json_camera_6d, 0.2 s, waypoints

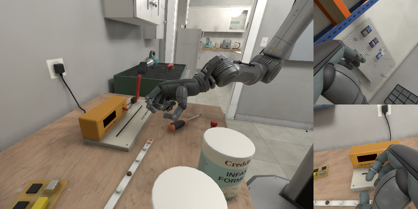R 3 37 434, -46 86 -23, -84 -34 41, 13, tips 20 33 127, 21 76 128, 7 52 87, -12 48 77, -25 46 70. L 481 138 -126, -98 -20 -3, -3 0 100, 114, tips 18 13 147, 25 -124 148, 5 -124 149, -15 -125 145, -33 -123 122. Camera 315, 3 -91 -42
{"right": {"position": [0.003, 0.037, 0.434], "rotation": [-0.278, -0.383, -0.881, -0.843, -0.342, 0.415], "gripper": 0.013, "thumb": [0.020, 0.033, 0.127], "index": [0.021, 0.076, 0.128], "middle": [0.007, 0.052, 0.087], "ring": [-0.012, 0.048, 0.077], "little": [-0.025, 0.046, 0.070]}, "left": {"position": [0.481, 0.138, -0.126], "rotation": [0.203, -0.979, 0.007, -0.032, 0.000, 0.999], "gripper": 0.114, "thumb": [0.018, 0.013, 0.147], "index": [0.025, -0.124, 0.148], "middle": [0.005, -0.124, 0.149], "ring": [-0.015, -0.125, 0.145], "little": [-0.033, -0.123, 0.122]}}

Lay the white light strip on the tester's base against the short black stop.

{"right": {"position": [-0.030, 0.086, 0.384], "rotation": [-0.233, -0.340, -0.911, -0.910, -0.254, 0.328], "gripper": 0.015, "thumb": [0.020, 0.032, 0.128], "index": [0.020, 0.079, 0.129], "middle": [0.007, 0.052, 0.088], "ring": [-0.012, 0.048, 0.078], "little": [-0.026, 0.046, 0.071]}, "left": {"position": [0.481, 0.138, -0.126], "rotation": [0.205, -0.979, 0.008, -0.032, 0.001, 0.999], "gripper": 0.114, "thumb": [0.018, 0.013, 0.147], "index": [0.025, -0.124, 0.148], "middle": [0.005, -0.124, 0.149], "ring": [-0.015, -0.125, 0.145], "little": [-0.033, -0.123, 0.122]}}
